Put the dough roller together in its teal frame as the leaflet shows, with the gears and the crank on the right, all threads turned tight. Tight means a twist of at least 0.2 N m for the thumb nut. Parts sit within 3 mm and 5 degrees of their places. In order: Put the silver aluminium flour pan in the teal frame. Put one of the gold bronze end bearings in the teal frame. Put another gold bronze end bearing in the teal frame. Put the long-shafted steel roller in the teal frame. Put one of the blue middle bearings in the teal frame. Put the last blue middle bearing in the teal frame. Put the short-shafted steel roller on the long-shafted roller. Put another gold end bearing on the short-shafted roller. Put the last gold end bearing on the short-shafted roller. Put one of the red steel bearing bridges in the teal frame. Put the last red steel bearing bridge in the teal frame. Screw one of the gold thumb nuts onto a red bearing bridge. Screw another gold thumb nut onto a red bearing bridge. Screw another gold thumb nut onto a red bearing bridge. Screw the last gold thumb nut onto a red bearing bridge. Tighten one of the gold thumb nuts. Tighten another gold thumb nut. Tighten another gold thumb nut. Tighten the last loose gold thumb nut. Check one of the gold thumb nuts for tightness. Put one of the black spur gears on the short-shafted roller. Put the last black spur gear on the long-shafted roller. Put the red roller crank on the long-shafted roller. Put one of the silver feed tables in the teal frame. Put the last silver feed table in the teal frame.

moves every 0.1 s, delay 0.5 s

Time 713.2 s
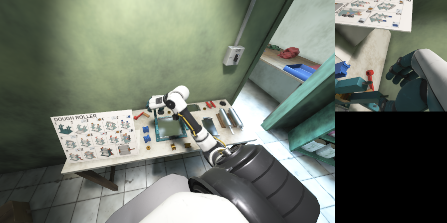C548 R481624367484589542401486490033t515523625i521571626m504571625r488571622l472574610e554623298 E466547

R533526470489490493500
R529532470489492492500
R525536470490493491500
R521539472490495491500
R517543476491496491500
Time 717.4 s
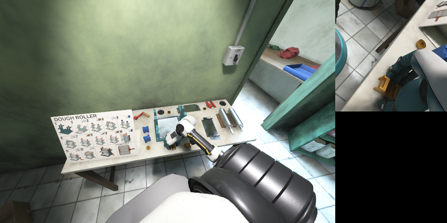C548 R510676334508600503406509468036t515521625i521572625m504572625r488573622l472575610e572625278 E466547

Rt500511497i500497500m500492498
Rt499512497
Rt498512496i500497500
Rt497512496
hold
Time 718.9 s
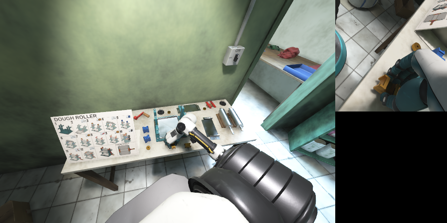C548 R510670334509600503406509468019t516532625i522567627m503565628r488573622l472575610e575622280 E466547

R510454527
R512457532
R513460535500500501500
R514464538
R516467540
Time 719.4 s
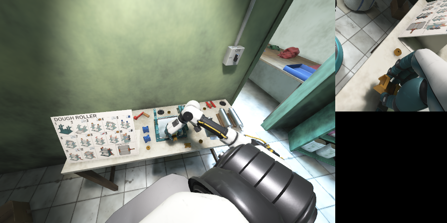C548 R512649339508600503405508469019t516532625i522567627m503565628r488573622l472575610e588605295 E466547

R517472543500501500500
R517479544500501500500
R514495538
R511510528500500500500
R506521515
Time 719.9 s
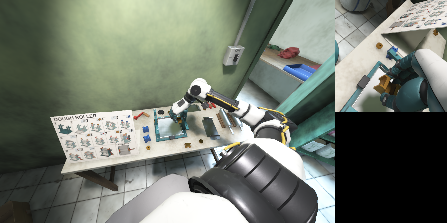C548 R519628356507600503405508469019t515532625i522567627m503565628r488573622l472575610e593584309 E466547

R502523504
R500515498
hold
hold
R499498499
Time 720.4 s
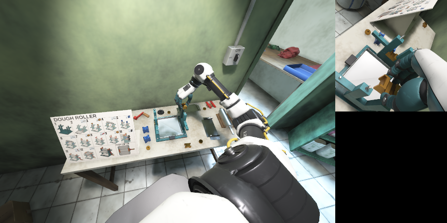C548 R527622376506600502405506470019t515532625i522567627m503565628r488573622l472575610e580591317 E466547

hold
R500499499500500501500
R501500499499501503500
R501500499499502505500
R501500499498503505500
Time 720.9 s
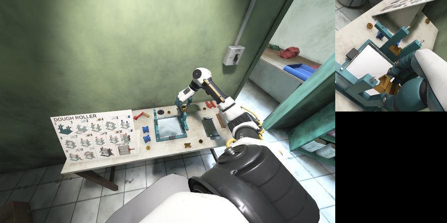C548 R527628377506600503405507470019t515532625i522567627m503565628r488573622l472575610e578595316 E466547

R501501499499502504500
R500502499
R499502499500500501500
R498502499
R498502499
R499502499
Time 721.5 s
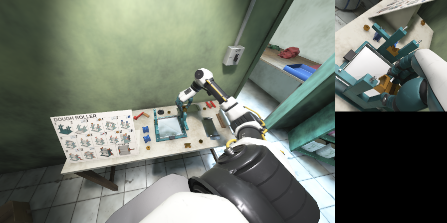C548 R528629377501600501404501472019t515532625i522567627m503565628r488573622l472575610e581593315 E466547

R500501499
R500501498
hold
R499499499
hold
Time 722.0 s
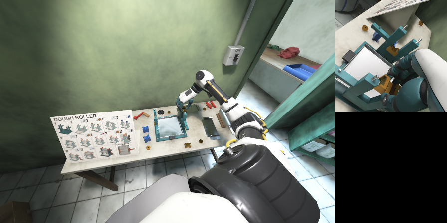C548 R527631377498600500404498473019t515532625i522567627m503565628r488573622l472575610e581594315 E466547

hold
hold
hold
R500498498
R500497497
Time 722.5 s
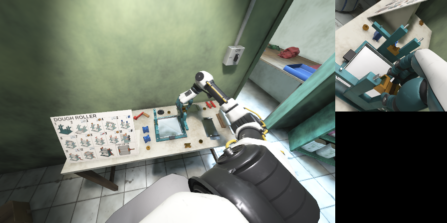C548 R527633377498600500404499473019t515532625i522567627m503565628r488573622l472575610e581594314 E466547

hold
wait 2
R499506498
R500516498
R500525499
R500527499
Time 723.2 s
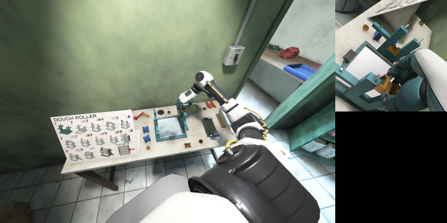C548 R528632377498600501404499473019t515532625i522567627m503565628r488573622l472575610e581594314 E466547

R499525498
R499521498500500500500
R499515499
R500511499
R500505498
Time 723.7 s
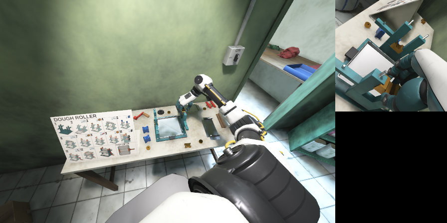C548 R528639377498600500404499473019t515532625i522567627m503565628r488573622l472575610e580597313 E466547

hold
hold
Rt498502500i500498500m501494498
Rt499501500i500499500m500498499
Rt500499500i500501500m500501500r500501500l500501500
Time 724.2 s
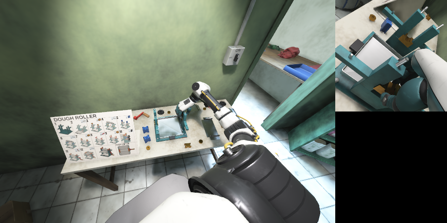C548 R528650377498600500404498473019t515532625i522567627m503565628r488573622l472575610e576602311 E466547

Rt500498500i500504500m500504500r500504500l500504500
Rt500496499i500506499m500506499r500506500l500506500
Rt500492499i499507498m500509498r500508500l500508500
Ri499503499m501505498r500503500l500503500
Ri499500499m501501498r500497500l500498500
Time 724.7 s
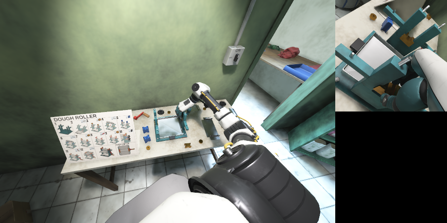C548 R528650377498600500404498473020t514531625i522567627m503565628r488573622l472575610e576603311 E466547

Ri500497499r500493500l500496500
R499494499r500492500l500494500
R499488499m500499500l500494500
R500476500
R500466499
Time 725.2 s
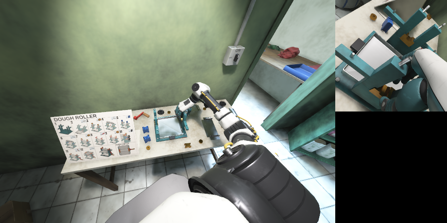C548 R528650377498600500404498473034t514524624i521574626m503573626r488580622l472583610e576602311 E466547

R499460499
R499460498
R499460499
R499463499
R499476499
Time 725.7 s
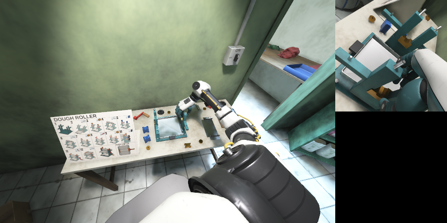C548 R528646377498600500404498473034t514523624i521571625m504571625r488572622l472574610e577600312 E466547

hold
hold
hold
hold
R504488501497507497500t501493501i500507501m500507500r500507500l500507499
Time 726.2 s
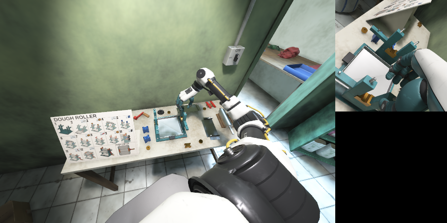C548 R528626377498600500404498473033t514523624i521571625m504571625r488571622l472574610e583591315 E466547

R509480504495513493500t501486501i500514501m500514500r500512500l500514500
R514481507494516491500t500487500i500513500r500512500
R518489507493517492500r500509500
R521496508493517492500
R521499508494517491500t500499500l500501499
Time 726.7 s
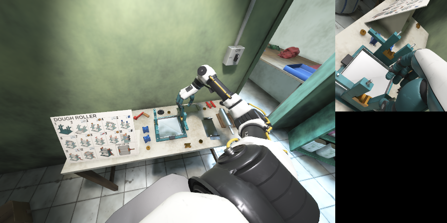C548 R528624377498600500404498473034t514522624i521571625m504571625r488571622l472574610e583590316 E466547

R519502506494517491500
R519503506495517492500l500500499
R518504505495517492500
R518505505495517492500
R517505504496517492500
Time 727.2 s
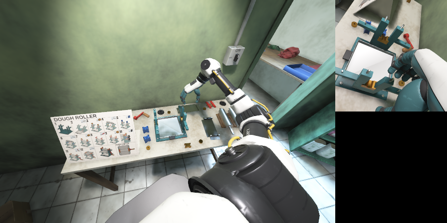C548 R537618381511598487401511501061t515509624i521585625m504585625r488586622l472588610e584586317 E466547

R517505504496517492500
R516505504496518492500
R516506503497518493500
R516506503498518493500
R516506502498518493500
